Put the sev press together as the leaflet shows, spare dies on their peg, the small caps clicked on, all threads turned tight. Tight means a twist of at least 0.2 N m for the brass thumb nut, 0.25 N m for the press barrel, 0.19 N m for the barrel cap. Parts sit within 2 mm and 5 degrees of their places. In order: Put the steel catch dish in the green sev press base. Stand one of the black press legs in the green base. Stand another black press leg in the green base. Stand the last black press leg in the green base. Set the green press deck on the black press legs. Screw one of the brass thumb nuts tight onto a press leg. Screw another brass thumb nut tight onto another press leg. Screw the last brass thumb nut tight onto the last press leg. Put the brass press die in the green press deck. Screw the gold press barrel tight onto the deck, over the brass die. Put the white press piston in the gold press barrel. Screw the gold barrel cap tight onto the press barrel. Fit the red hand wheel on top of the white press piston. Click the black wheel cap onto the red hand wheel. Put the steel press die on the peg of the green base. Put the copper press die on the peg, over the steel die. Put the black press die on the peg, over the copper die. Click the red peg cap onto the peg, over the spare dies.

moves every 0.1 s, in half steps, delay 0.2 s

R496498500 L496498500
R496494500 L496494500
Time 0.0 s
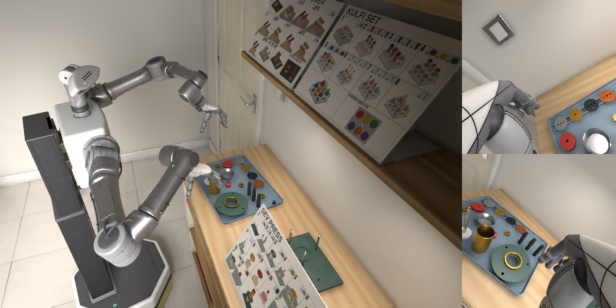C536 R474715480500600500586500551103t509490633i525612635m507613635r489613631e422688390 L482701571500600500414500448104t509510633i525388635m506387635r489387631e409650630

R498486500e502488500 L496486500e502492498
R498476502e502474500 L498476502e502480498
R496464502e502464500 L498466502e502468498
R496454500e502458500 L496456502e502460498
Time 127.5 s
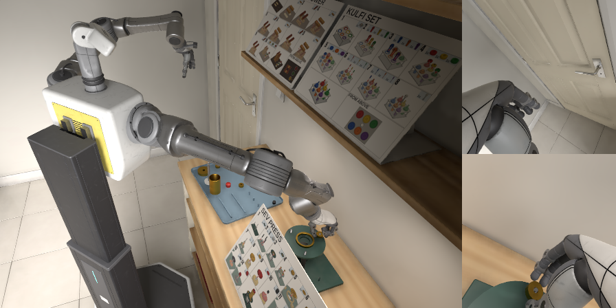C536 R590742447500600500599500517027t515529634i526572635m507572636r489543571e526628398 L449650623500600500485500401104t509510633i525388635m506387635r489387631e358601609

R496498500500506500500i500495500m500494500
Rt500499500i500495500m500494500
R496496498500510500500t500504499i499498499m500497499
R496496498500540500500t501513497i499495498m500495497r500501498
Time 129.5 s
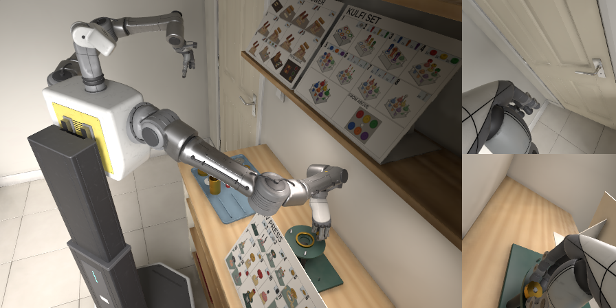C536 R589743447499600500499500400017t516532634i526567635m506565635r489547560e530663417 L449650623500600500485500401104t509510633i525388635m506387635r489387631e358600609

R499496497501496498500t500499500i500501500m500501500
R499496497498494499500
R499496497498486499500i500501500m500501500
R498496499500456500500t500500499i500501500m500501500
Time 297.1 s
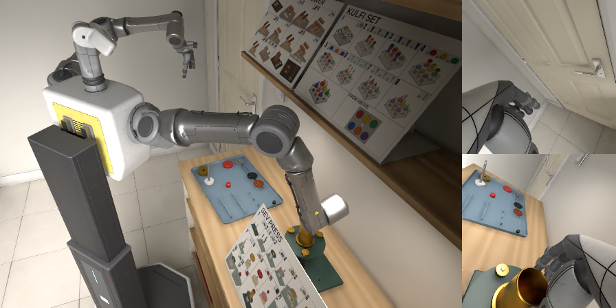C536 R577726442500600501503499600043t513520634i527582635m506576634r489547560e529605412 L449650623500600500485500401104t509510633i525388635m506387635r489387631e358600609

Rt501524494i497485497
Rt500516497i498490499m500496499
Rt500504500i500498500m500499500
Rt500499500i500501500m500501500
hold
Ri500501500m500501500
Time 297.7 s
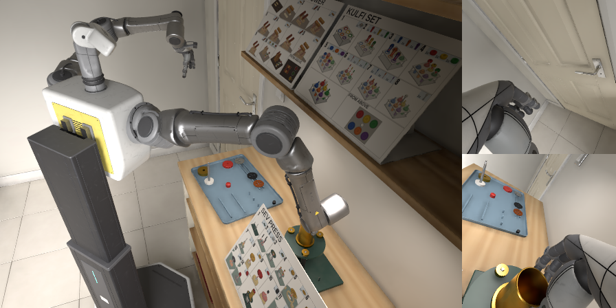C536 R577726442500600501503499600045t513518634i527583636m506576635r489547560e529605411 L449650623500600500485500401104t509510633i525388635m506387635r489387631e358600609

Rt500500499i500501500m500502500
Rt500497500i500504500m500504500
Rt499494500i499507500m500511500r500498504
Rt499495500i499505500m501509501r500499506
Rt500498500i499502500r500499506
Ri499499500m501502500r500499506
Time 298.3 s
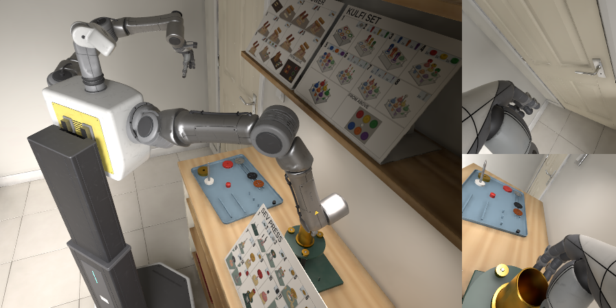C536 R577726443500600501503499600057t512513634i527589636m506585635r489545562e529605412 L449650623500600500485500401104t509510633i525388635m506387635r489387631e358600609

Rt500501500m500501500r500498505
hold
hold
Rr500500501
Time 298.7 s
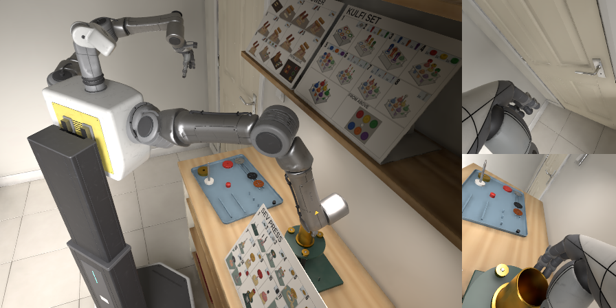C536 R577726443500600501503499600060t512512634i526589636m507588635r489544570e529605412 L449650623500600500485500401104t509510633i525388635m506387635r489387631e358600609

hold
R494494499500502500500
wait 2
R494498499500502500500
hold
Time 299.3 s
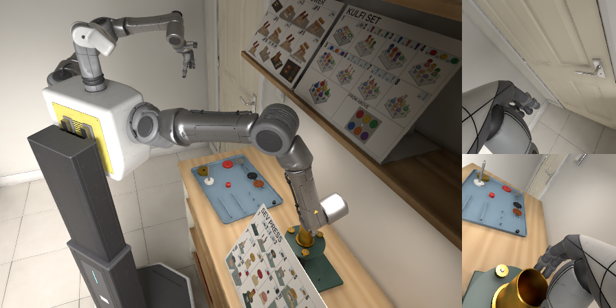C536 R577725443500600501504499600060t512513634i526589636m507588635r489543571e530604412 L449650623500600500485500401104t509510633i525388635m506387635r489387631e358600609

hold
R492496498500498500500
R485496499500496500500
R485498499500494500500
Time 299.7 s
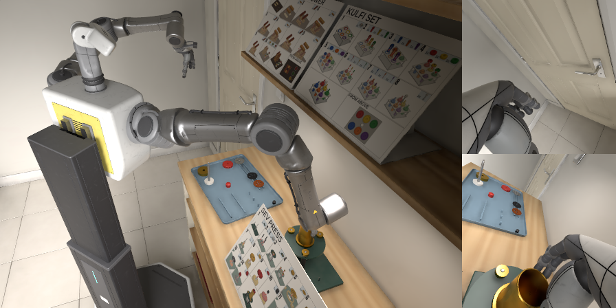C536 R577725442500600501505499600060t512513634i526589636m507588635r489543571e530604412 L449650623500600500485500401104t509510633i525388635m506387635r489387631e358600609

R489498499498492499500
R494496499500478500500
R495496502500460500500
R494498499500448500500
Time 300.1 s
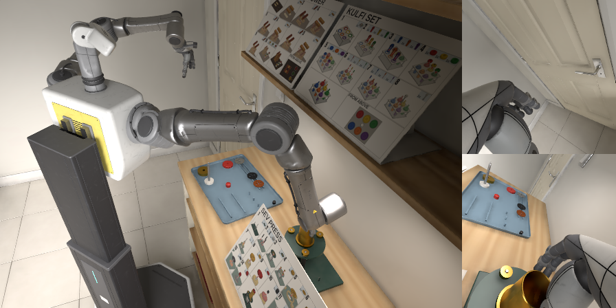C536 R575725442500600500499500600060t512513634i526589636m507588635r489543571e530604413 L449650623500600500485500401104t509510633i525388635m506387635r489387631e358600609

R494498494500448500500
R494498494500462500500
hold
R494496499
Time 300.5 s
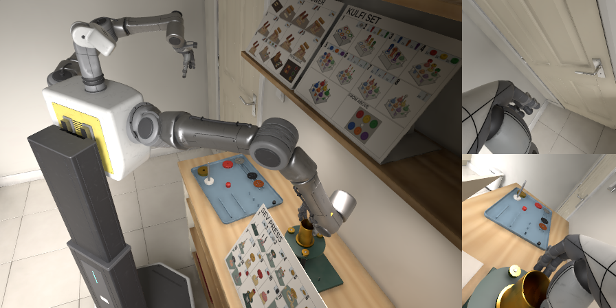C536 R575726442500600500466500594060t512513634i526589636m507588635r489543571e529612407 L449650623500600500485500401104t509510633i525388635m506387635r489387631e358600609

R494496499500500500500
Rt500501500m500499500
Rt501504500i500496500m500496500
R496496498500502500500t501505500i500495500m500495500
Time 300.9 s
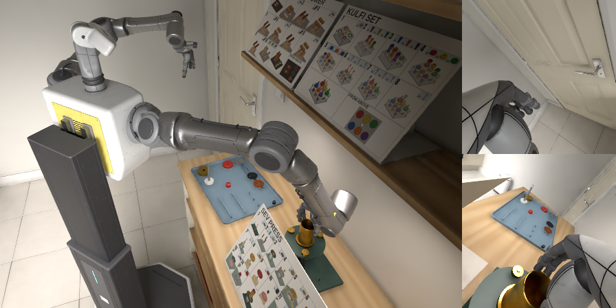C536 R575726442500600500462500593060t512513634i526589636m507588635r489543571e529614407 L449650623500600500485500401104t509510633i525388635m506387635r489387631e358600609

R496496500500504500500t501505500i500495500m500495500
R496496500500506500500t501504500i500495500m500495500
R496496500500506500500t500499500i500495500m501500500
R496496498500506500500t500502500i500499500m500499500
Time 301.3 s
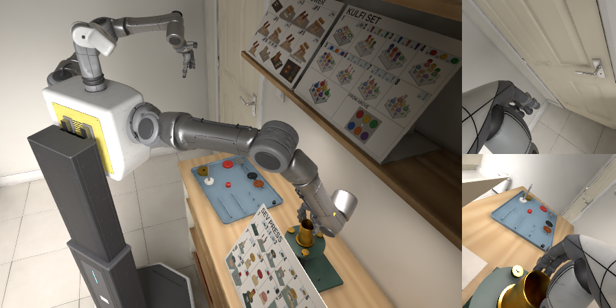C536 R575726442500600500464500593052t513516634i526584636m507584635r489543571e529613407 L449650623500600500485500401104t509510633i525388635m506387635r489387631e358600609

R496496500501522498500t501513498i499495499m500494498r500500498
R496496500501546498500t502523496i499491498m499489497r500500497
R496496500500564500500t502527495i498487498m500488497r500500497
R494496499500570500500t502526495r500500497
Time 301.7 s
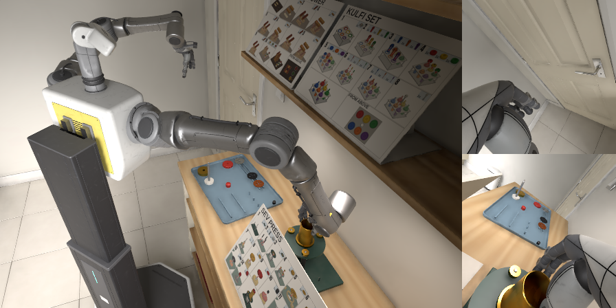C536 R575726442500600500475500597049t513517634i526583635m507582635r489543570e529611407 L449650623500600500485500401104t509510633i525388635m506387635r489387631e358600609

R492496498498570499500t502528494i498487498m500489497r500500497
R489496499498570499500t502528494r500500497
R496494500500476500500t502528494r500500497
Rt502528494r500501497
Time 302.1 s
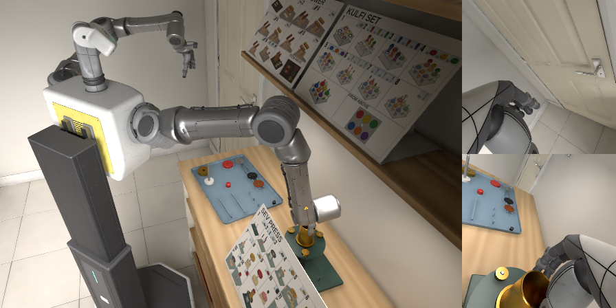C536 R575725442500600500521500598048t513517634i527581635m507581635r489543566e530600416 L449650623500600500485500401104t509510633i525388635m506387635r489387631e358600609

Rt503530494i498491498m499492498r500501497
Rt503529494i499488498r500501497
R495496502501498498500t502527494i499486497m500490497r500501498
R496496503501510498500t502527494
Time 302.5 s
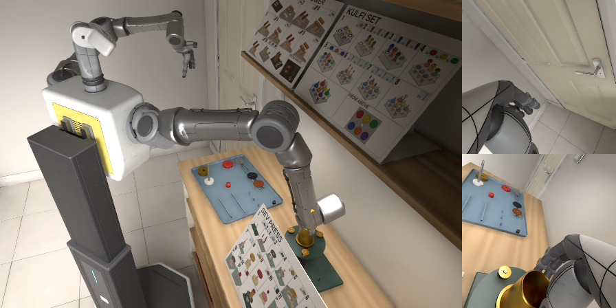C536 R575725442499600501506499600047t513518634i525583636m506581635r489544562e530602414 L450650623500600500485500401104t509510633i525388635m506387635r489387631e358600609

R497496501501532498500t502527494r500502499
R497496501500538500500t502527494
R496496500t502527494
R494496499500508500500t502527494m500490498
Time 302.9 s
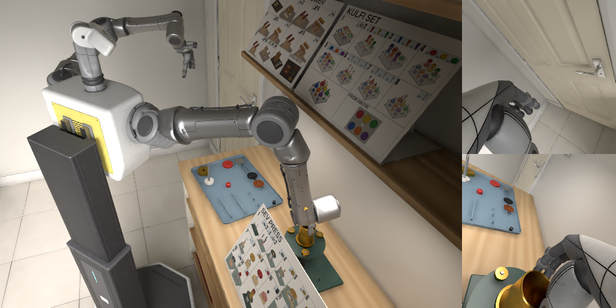C536 R575725442500600501520499598047t513517634i526581635m507581635r489546561e530601415 L449650623500600500485500401104t509510633i525388635m506387635r489387631e358600609

R493496501t502527494
Rt502527494
Rt502527494
Rt502527494
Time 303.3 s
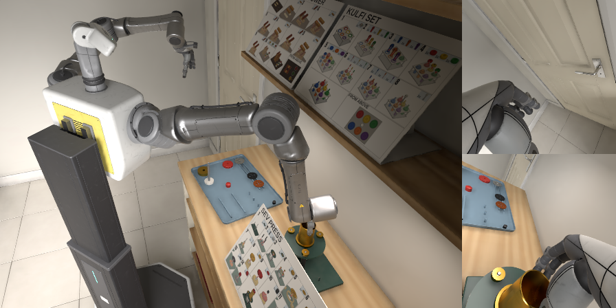C536 R576725442500600501525499597047t513518634i527581635m507580635r489547560e530599417 L450650623500600500485500401104t509510633i525388635m506387635r489387631e358600609

R496496500500500500500t502527494
Rt502527494
Rt502527494
Rt502527494
R496496500500500500500t502527494
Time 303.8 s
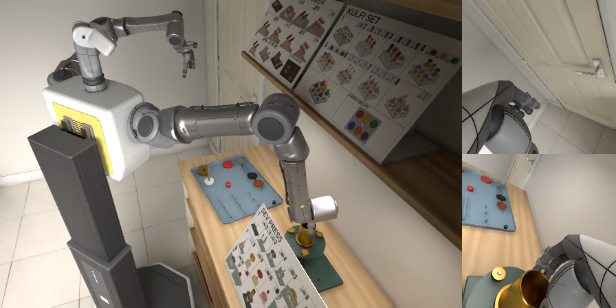C536 R576725442500600501523499597047t513518634i527582635m507580635r489547560e530599417 L449650623500600500485500401104t509510633i525388635m506387635r489387631e358600609

Rt502527494
Rt502527494
Rt502527494
R496496500500500500500t502527494
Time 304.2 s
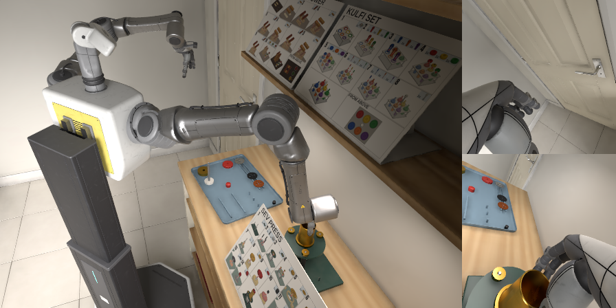C536 R576725442500600501522499597047t513518634i527582635m507580635r489547560e530599417 L449650623500600500485500401104t509510633i525388635m506387635r489387631e358600609

Rt502527494
Rt502527494
Rt502527494
Rt501522496i497489498m500493498
Rt500508499i499496499m500497499
Rt500499500i500501500m500501500
hold
Ri500501500m500501500
Rt500500499i500501500m500501500
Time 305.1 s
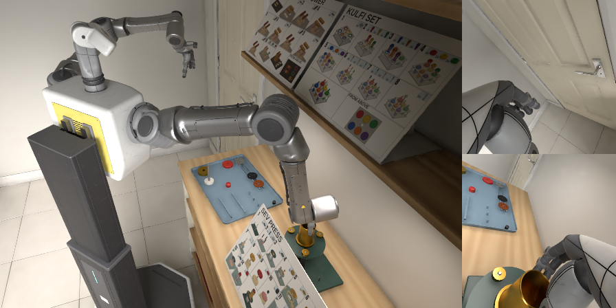C536 R576725442500600501522499598050t513516634i527583635m507581635r489547560e530599416 L449650623500600500485500401104t509510633i525388635m506387635r489387631e358600609

Rt500498500i500503500m500503500
Rt499495500i500505500m500507500r500499503
Rt499496500i499504500r500498506
Rt500499500r500497507
Rt500501500r500498507
Rr500499505
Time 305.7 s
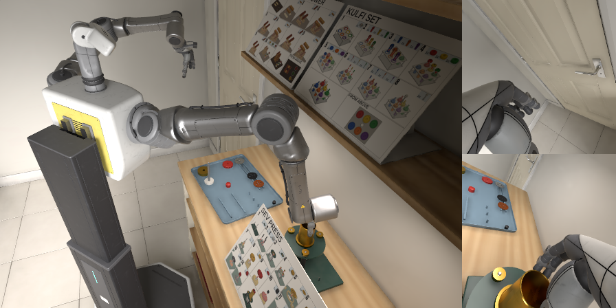C536 R576725442500600501522499597060t512512634i527588635m507588635r489545563e530599416 L449650623500600500485500401104t509510633i525388635m506387635r489387631e358600609

Rt500501500
hold
Rr500500501
R496496498
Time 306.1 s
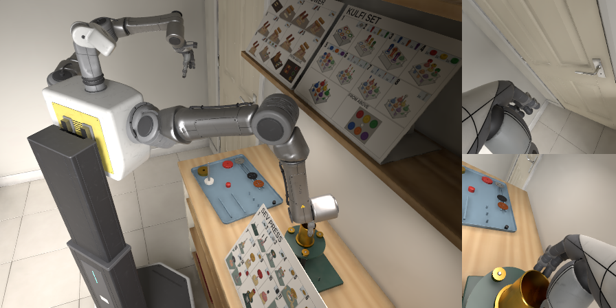C536 R576725442500600501522499597060t512512634i526588635m507589635r489543571e530599416 L449650623500600500485500401104t509510633i525388635m506387635r489387631e358600609

R496480500500506500500
R493460501500508500500
R493448501
R495450502
R496468500
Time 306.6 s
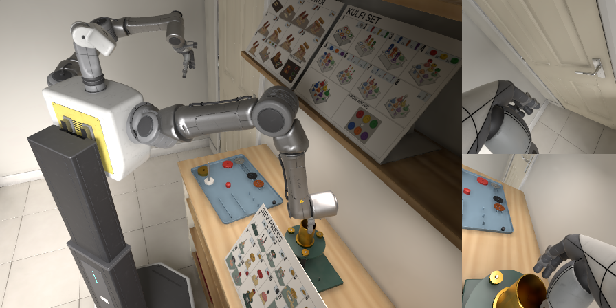C536 R575720442500600501526499597060t512513634i526588635m507589635r489543571e530595420 L449650623500600500485500401104t509510633i525388635m506387635r489387631e358600609

R496486498
hold
hold
hold
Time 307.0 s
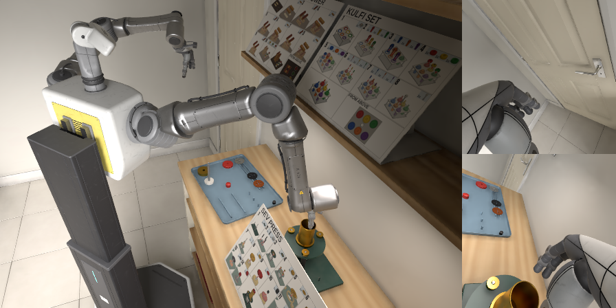C536 R575715442500600501526499597060t512513634i526588635m507589635r489543571e529590425 L449650623500600500485500401104t509510633i525388635m506387635r489387631e358600609

hold
hold
R495498502
hold
